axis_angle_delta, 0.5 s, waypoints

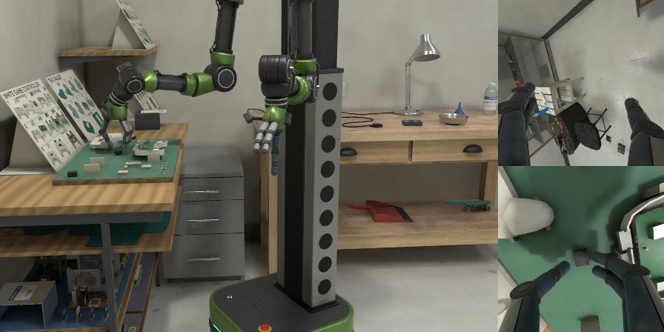R 529 -247 59, 0 0 -100, -76 65 0, 31, tips 0 -25 146, 12 23 147, -12 23 147. L 346 470 130, 43 40 -81, -60 -54 -59, 126, tips 0 75 145, 12 -74 147, -12 -74 147. Base. Camera 1059 1621 474, -48 -84 -26, -87 50 -1

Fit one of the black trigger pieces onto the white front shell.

right position: -0.2 -0.1 -1.8; rotation: 0.10 -0.06 0.99 3.7; gripper: 3.1; thumb: 0.0 0.0 0.0; index: 0.0 0.0 0.0; middle: 0.0 0.0 0.0
left position: 0.0 0.0 0.0
base: 0.0 0.0 0.0
